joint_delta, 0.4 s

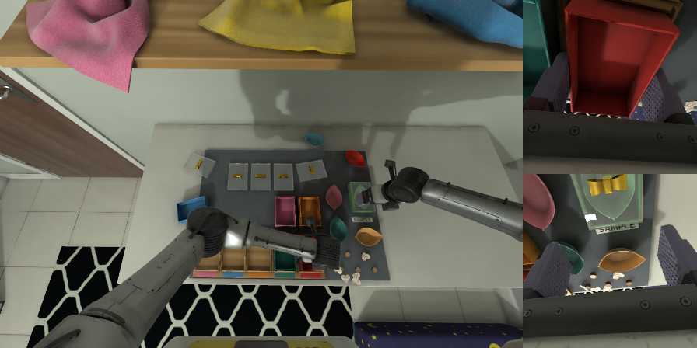R joints 67 69 -107 109 67 -58 48, 388 -394 132, 0 0 -100, 0 -100 0, 94. L joints 40 -9 -102 87 41 -87 102, 218 -176 60, 0 0 -100, -1 -100 0, 75. Torso joints 500. Base. Head 0 69. Camera 216 0 823, 36 0 -93, 0 -100 0

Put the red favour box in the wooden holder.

L497499498492497506497515 B500500500 E500500
